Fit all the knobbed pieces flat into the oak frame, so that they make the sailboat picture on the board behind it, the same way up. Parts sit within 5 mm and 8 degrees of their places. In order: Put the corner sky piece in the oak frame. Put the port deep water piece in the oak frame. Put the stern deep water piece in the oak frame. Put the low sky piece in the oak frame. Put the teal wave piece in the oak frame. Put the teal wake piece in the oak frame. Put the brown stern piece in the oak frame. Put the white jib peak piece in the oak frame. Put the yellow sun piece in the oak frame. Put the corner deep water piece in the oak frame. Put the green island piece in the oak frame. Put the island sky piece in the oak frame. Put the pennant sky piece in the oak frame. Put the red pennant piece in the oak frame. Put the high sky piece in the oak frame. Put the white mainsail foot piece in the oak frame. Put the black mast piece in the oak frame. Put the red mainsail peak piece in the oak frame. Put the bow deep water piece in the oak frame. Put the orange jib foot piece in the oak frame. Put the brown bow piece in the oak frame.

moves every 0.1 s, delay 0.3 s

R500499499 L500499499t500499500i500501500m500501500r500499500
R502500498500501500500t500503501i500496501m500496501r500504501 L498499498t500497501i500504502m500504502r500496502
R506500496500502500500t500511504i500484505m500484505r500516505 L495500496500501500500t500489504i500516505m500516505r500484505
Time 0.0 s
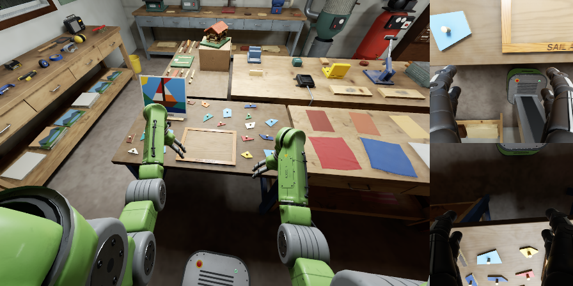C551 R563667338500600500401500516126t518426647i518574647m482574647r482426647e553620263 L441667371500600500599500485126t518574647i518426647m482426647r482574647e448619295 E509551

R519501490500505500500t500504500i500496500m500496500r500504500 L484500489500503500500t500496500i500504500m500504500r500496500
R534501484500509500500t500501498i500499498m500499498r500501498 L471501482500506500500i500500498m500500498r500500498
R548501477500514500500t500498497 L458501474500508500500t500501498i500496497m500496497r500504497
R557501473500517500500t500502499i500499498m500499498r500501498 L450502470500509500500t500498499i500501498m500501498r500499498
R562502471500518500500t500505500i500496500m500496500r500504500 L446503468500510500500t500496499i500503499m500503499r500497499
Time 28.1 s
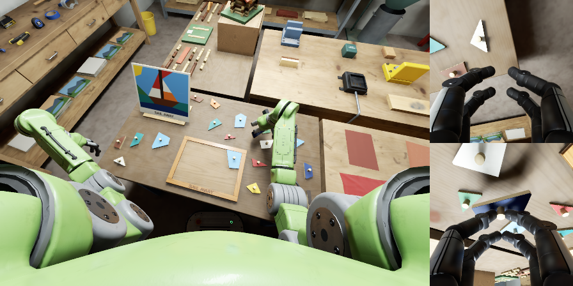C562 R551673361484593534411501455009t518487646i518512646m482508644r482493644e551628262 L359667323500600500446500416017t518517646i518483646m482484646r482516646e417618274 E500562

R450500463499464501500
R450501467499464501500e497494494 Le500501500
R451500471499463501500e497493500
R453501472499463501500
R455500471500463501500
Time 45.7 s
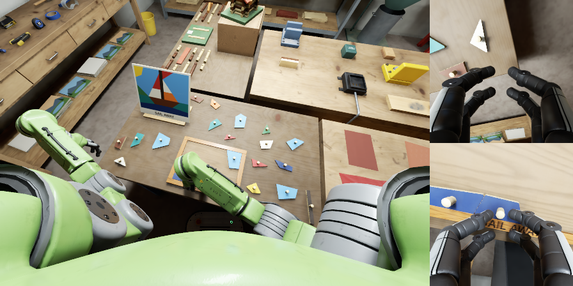C562 R479684295500600500600500499016t518484646i518516646m482515645r482485646e542625251 L359668323500600500446500416017t518517646i518483646m482484646r482516646e417619274 E500562

R548496523500528500500
R555499527500533499500
R558500530500535499500
R559500532500535499500
R558500533500534499500
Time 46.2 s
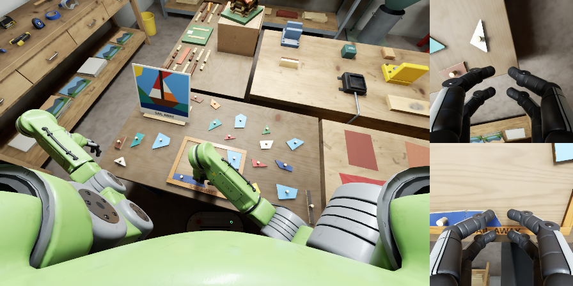C562 R495678303499600500594501466018t518483647i518517646m482517646r482484646e548624247 L359668323500600500446500416017t518517646i518483646m482484646r482516646e417619274 E500562

R558500534500534499500
R559500535501535499500
R561500535501535499500
R562500534500535498500
R563500534500535498500
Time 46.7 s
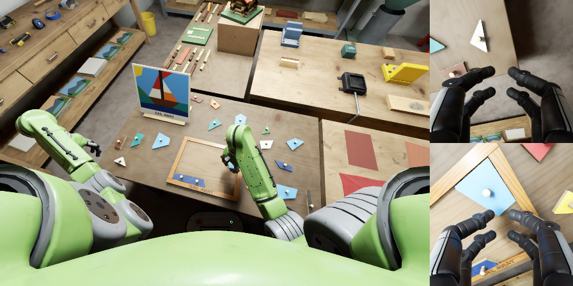C562 R525678321499600499556500417018t518483647i518517646m482517646r482484647e548625249 L359668323500600500446500416017t518517646i518483646m482484646r482516646e417619274 E500562

R563500533501535499500
R564499532501535499500
R566499530501535499500
R568499528500535499500
R570499525500535499500
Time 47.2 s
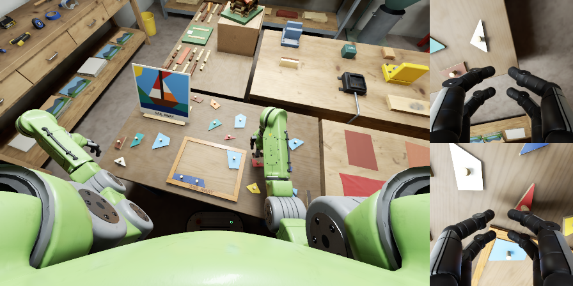C562 R557678338499600500496500400018t518483647i518517646m482517646r482484647e551626264 L359668323500600500446500416017t518517646i518483646m482484646r482516646e417619274 E500562

R569499523501534498500
R563501519501531498500
R554503515501526499500
R537503510501518499500
R520503505501510499500
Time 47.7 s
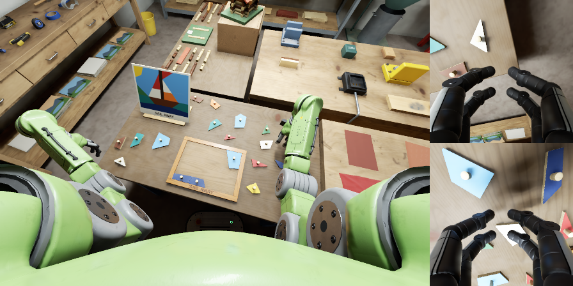C562 R591678352499600499439499421018t518483647i518517646m482517646r482484647e564622282 L359668323500600500446500416017t518517646i518483646m482484646r482516646e417619273 E500562

R507502501
R502500500
hold
hold
hold
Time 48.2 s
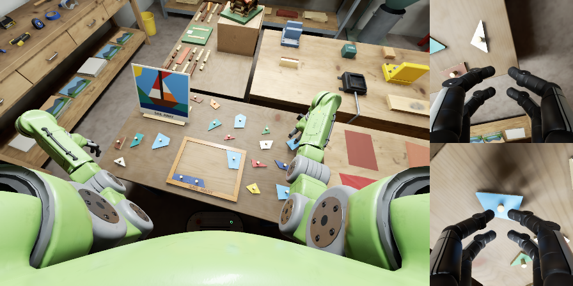C562 R604680355500600500423500436018t518483647i518517646m482517646r482484647e569620287 L359667323500600500446500416017t518517646i518483646m482484646r482516646e417619273 E500562

hold
R500507499
R499514499
R499517499
R500515500t500503500i500498500m500498500r500502500
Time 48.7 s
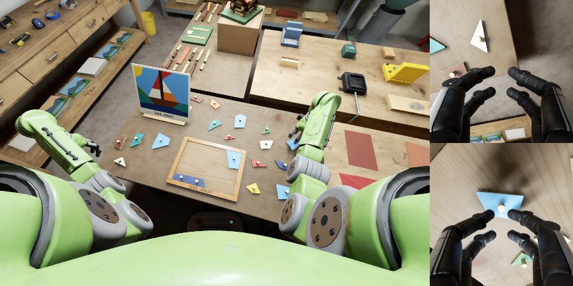C562 R604681356500600500423500436018t518483647i518517646m482517646r482484647e569621287 L359668323500600500446500416017t518517646i518483646m482484646r482516646e417619273 E500562

R501512499t500503499i500497499m500497499r500504499
R501507498t500505498i500492497m500493498r500508497
R501502499t500501500i500499500m500501500r500501500
Rt500503499i500497499m500497499r500503499
Rt500504499i500495499m500496499r500504499
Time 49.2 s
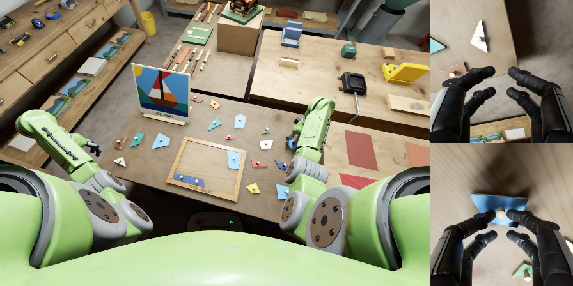C562 R604688356500600500423500436011t518486646i518514645m482514645r482487645e569623287 L359668323500600500446500416017t518517646i518483646m482484646r482516646e417619273 E500562

hold
hold
Rt500504499i500494498m500498499
Rr500501500
Rr500501500
Rm500499500r500501500
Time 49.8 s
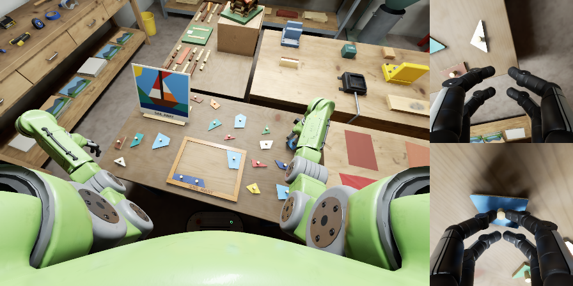C562 R604688356500600500423500436009t518488646i518513646m482508644r482493644e569623287 L359668323500600500446500416017t518517646i518483646m482484646r482516646e417619273 E500562

hold
hold
hold
R499500498
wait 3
R500494499
R500486499
R497476498500498500500
R490470495500494500500
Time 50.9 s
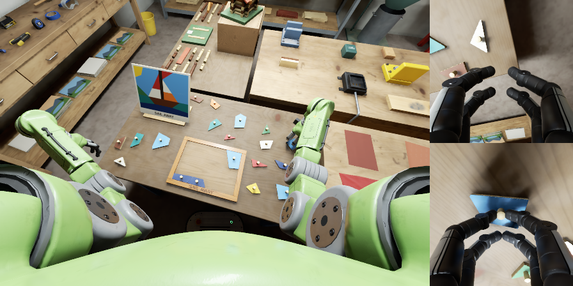C562 R604688356500600500423500436009t518488646i518512646m482508644r482493644e569623286 L359668323500600500446500416017t518517646i518483646m482484646r482516646e417619273 E500562

R475476490500484500500
R459486484500474500500
R446495479499465500500e474503473 Le500501501
R439498477499459500500
R437500477499455501500
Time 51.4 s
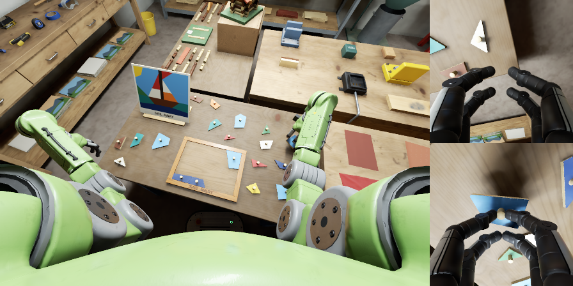C562 R594677352501600501438501421009t518488646i518512646m482508644r482493644e563623281 L359667323500600500446500416017t518517646i518483646m482484646r482516646e417619273 E500562

R439501478499453501500
R441500479499453501500
R442501479499452501500
R444501476500453501500
R446500472500453501500
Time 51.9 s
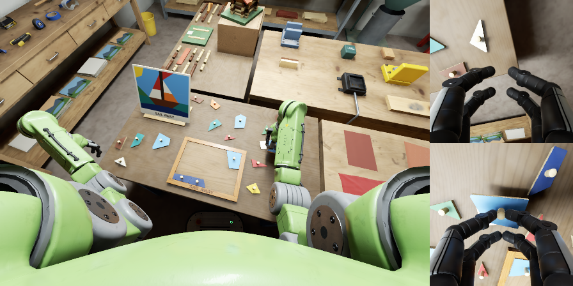C562 R563677341501600500512500401009t518488646i518512646m482508644r482493644e552625265 L359669323500600500446500416017t518517646i518483646m482484646r482516646e417620274 E500562

R448500466499454501500
R451500461499455501500
R454501457499457501500
R457501456499460501500
R463502458499464501500
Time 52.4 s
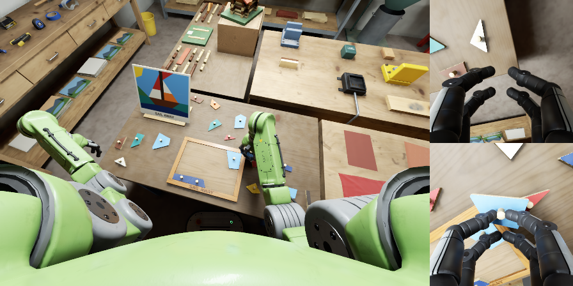C562 R535677326501600500581499442009t518488646i518512646m482508644r482493644e548624250 L359669323500600500446500416017t518517646i518483646m482484646r482516646e417620274 E500562

R471503463499470502500
R482505474499479502500
R491505486500488501500
R497503494
hold
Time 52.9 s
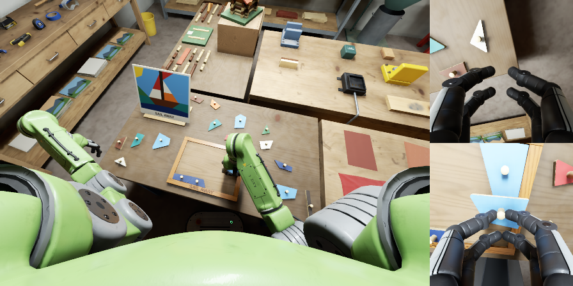C562 R518678307500600500600500496009t518488646i518512646m482508644r482493644e552622239 L359669323500600500446500416017t518517646i518483646m482484646r482516646e417620274 E500562

R500500498499500501500
hold
R501499499
R501500499
R501505499
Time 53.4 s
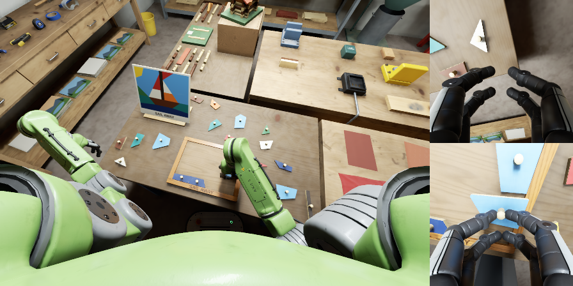C562 R517679306500600500600500500009t518488646i518512646m482508644r482493644e553623238 L359669323500600500446500416017t518517646i518483646m482484646r482516646e417620274 E500562

R502511499
R502514500
R501514499
R501511499
R502507500
R503503501
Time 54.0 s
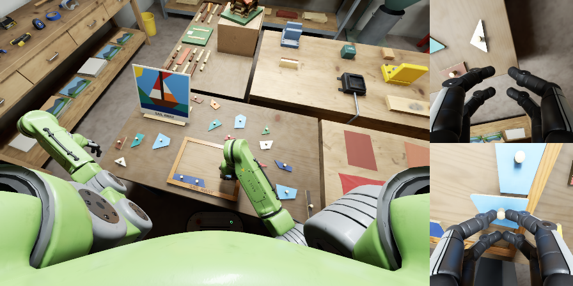C562 R517684306500600499600500500009t518488646i518512646m482508644r482493644e553624238 L359669323500600500446500416017t518517646i518483646m482484646r482516646e417620274 E500562

R504502500
R503501500
hold
R501500500
R501500499
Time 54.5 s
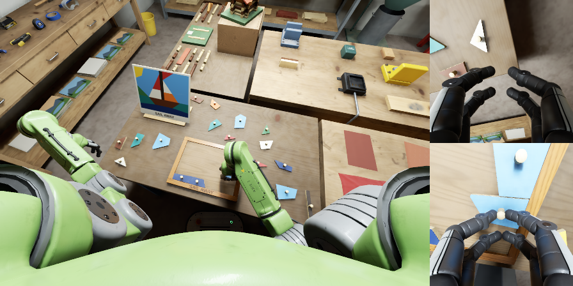C562 R518687306500600499600500500009t518488646i518512646m482508644r482493644e553625238 L359669323500600500446500416017t518517646i518483646m482484646r482516646e417620274 E500562

hold
hold
R502500499
Ri500496499
Rt500501500i500499500
Rt500499500i500501500m500501500r500499500
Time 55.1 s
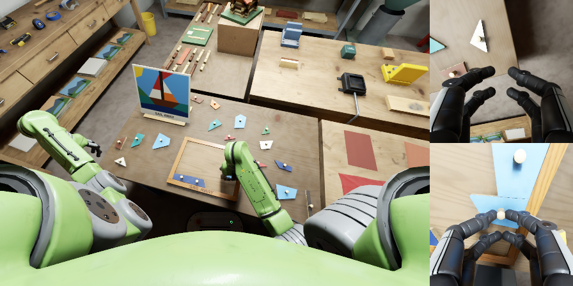C562 R518687307500600500600500500009t518488646i518512646m482508644r482493644e553625238 L359669323500600500446500416017t518517646i518483646m482484646r482516646e417620274 E500562

Rt500499500i500501500m500502500r500498500
Rt500498500i500502500m500503500r500497500
Ri500502500
Ri500501500
Rt500499500m500502501r500496501
Rt500499500i500501501m500503502r500495502
Rt500499500m500504502r500495502
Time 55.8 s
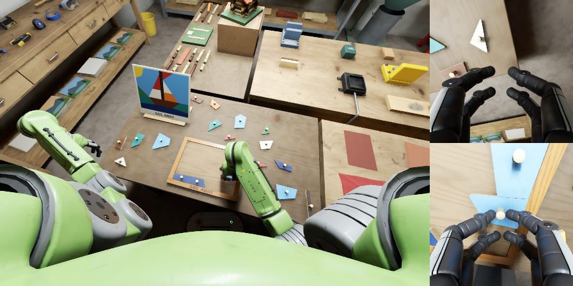C562 R518687307500600500600500500014t518485646i518515646m482511644r482490644e553625238 L359669323500600500446500416017t518517646i518483646m482484646r482516646e417620274 E500562

Rt500499500i500502500m500504501r500496501
Ri500501500m500503501
hold
R501499499 L502499500
R501495499 L505499501500498500500
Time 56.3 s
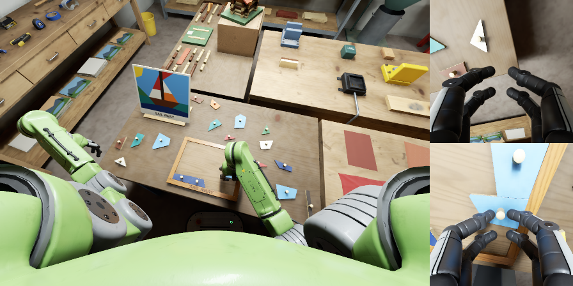C562 R518687307500600500600500500017t518483646i518517646m482516646r482484646e553625238 L359669323500600500446500416017t518517646i518483646m482484646r482516646e417620274 E500562

R502490500r500499500 L511500503500496500500
R504483502501503500500 L526501509500491500500
R508479507500507500500 L541502516500486500500
R519482518500517500500 L555503522500481500500
R530487529500527500500m500501500 L563504526500478500500
R541491538500533500500 L566505527500477500500
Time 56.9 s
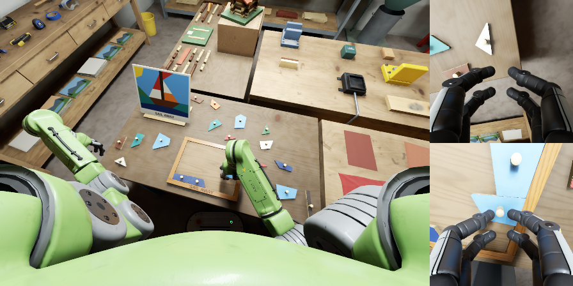C562 R519682307500600500600500497017t518483646i518517647m482516646r482483646e553623238 L367669326500600500454500411017t518517646i518483646m482484646r482516646e423621274 E500562

R548493543500535499500 L566504527500476499500
R554493542500536499500 L567505527500476499500
R557492537500537499500 L567505527500476499500
R562492527501541499500 L568505526501477499500
R565492517501544499500 L567504526501477499500
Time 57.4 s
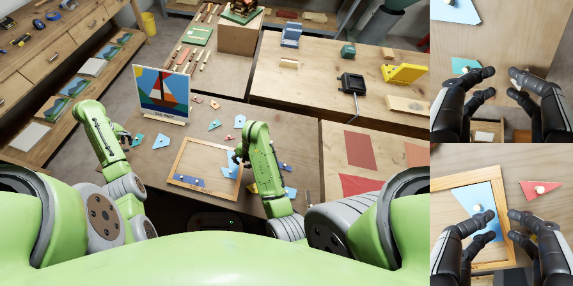C562 R537676325499600500585500448017t518483646i518517647m482517646r482483646e548623251 L399671340499600500493500400017t518517646i518483646m482484646r482516646e436621273 E500562

R568492507501542499500 L568504526501476499500
R570493500500537499500 L568503527501476499500e518495520
R570494493500532499500 L569504527501476499500e519495523
R570494488500529499500e518493509 L569505528500477499500e511498514
R570495483500527498500 L569504528501477499500e523489530
